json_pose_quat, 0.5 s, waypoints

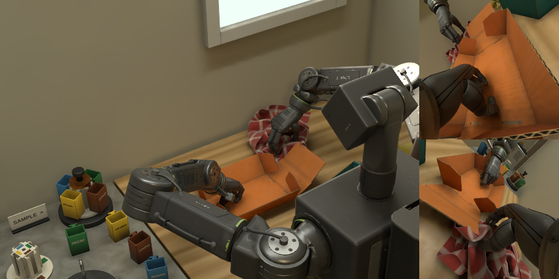R 596 -227 55, 0 0 -100, 14 99 0, 42, tips 13 14 105, 20 68 105, 5 68 105, -9 34 55, -18 33 50. L 525 10 -3, 1 -1 -100, -33 94 -1, 15, tips 14 -20 88, 14 -59 89, 5 -37 61, -9 -34 54, -18 -33 49. Base. Camera -640 781 1186, 70 -43 -57, -55 -83 -5
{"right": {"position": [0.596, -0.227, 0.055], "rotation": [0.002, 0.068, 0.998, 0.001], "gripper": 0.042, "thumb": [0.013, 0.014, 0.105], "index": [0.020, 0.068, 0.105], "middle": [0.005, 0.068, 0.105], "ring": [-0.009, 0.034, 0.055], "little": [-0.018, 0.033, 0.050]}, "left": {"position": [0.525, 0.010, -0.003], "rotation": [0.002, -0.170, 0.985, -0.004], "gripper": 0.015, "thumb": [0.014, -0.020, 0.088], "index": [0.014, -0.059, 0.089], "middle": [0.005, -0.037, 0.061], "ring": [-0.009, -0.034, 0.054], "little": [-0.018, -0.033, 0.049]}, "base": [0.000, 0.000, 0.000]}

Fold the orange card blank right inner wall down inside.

{"right": {"position": [0.598, -0.227, 0.051], "gripper": 0.000, "thumb": [0.015, 0.044, 0.096], "index": [0.019, 0.051, 0.102], "middle": [0.005, 0.052, 0.101], "ring": [-0.009, 0.034, 0.053], "little": [-0.018, 0.033, 0.048]}, "left": {"position": [0.524, 0.012, -0.013], "rotation": [0.000, -0.169, 0.986, -0.002], "gripper": 0.012, "thumb": [0.014, -0.022, 0.090], "index": [0.014, -0.056, 0.090], "middle": [0.005, -0.037, 0.056], "ring": [-0.008, -0.034, 0.050], "little": [-0.017, -0.033, 0.045]}}
